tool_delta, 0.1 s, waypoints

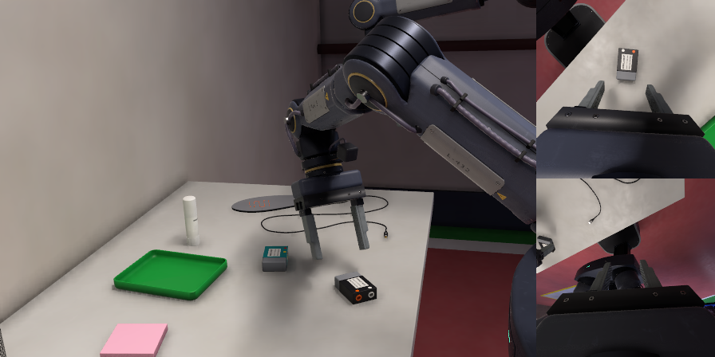R 265 271 1180, 30 89 -33, 67 5 74, 50. L 95 422 913, 15 91 -40, -94 0 -35, 75. Camera 1241, -2 31 95, 100 6 0

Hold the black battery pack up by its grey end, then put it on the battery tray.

R500500500 L500500500
